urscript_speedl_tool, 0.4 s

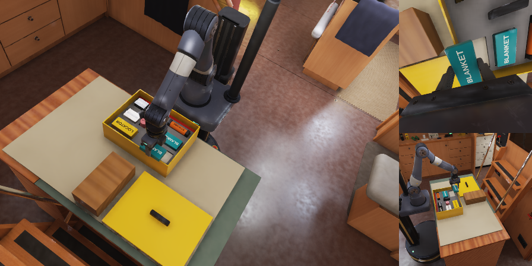R 7 1028 613, 0 100 0, 52 0 85, 54. Base. Camera 1191, 16 81 56, 98 -19 0

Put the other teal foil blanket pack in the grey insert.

speedl(in_tool([-0.029, 0.090, 0.092, 0.00, 0.00, 0.00]), a=5)
rq_move(145)
set_base([0.000, 0.000, 0.000])
